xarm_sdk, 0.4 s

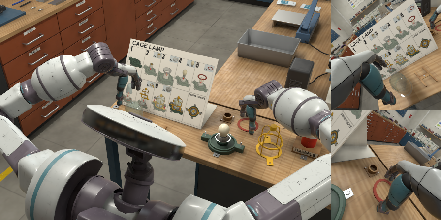R 875 -110 20, 0 0 -100, 87 50 0, 93, tips 21 1 153, 34 115 155, 9 115 154. L 678 358 146, 1 0 -100, -100 1 -1, 103, tips 21 4 154, 34 -119 155, 9 -119 154. Base. Camera -391 -361 1021, 71 36 -60, 45 -89 -1
right.set_servo_cartesian([874.7, -109.8, 20.4, -179.9, -0.3, 119.7])
right.set_gripper_position(667)
right.move_thumb(21.3, 1.2, 153.2)
right.move_index(33.7, 115.2, 154.7)
right.move_middle(8.8, 114.9, 154.4)
left.set_servo_cartesian([677.9, 358.1, 145.7, -179.3, 0.0, -90.8])
left.set_gripper_position(732)
left.move_thumb(21.2, 3.7, 153.6)
left.move_index(34.1, -119.3, 154.9)
left.move_middle(8.8, -119.2, 154.5)
base.move(0.0, 0.0, 0.0)

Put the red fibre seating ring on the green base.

right.set_servo_cartesian([874.3, -109.8, 16.9, -180.1, -0.3, 119.7])
right.set_gripper_position(654)
right.move_thumb(21.3, 3.1, 153.2)
right.move_index(33.7, 114.2, 154.7)
right.move_middle(8.7, 113.3, 154.2)
left.set_servo_cartesian([677.6, 357.8, 144.9, -179.4, 0.0, -90.8])
left.move_thumb(21.3, 3.6, 153.6)
left.move_index(34.1, -119.5, 154.9)
left.move_middle(8.8, -119.4, 154.4)
base.move(0.0, 0.1, 0.0)
